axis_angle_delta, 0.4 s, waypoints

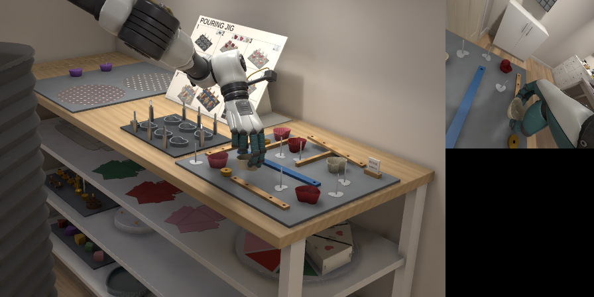R 170 -659 871, 0 0 -100, -81 -59 0, 39, tips 15 18 124, 24 75 126, 6 69 125, -10 43 56, -22 42 51. Base. Camera -1148 -941 1447, 89 24 -38, 26 -97 1

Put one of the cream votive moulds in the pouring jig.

position: 0.2 0.1 0.0; rotation: -0.33 0.93 -0.14 0.2; gripper: 2.4; thumb: 0.1 0.8 -0.1; index: -0.1 -0.8 -0.1; middle: 0.0 -0.1 -0.1; ring: 0.0 0.0 0.0; little: 0.0 0.0 0.0
base: -1.3 -0.8 0.0
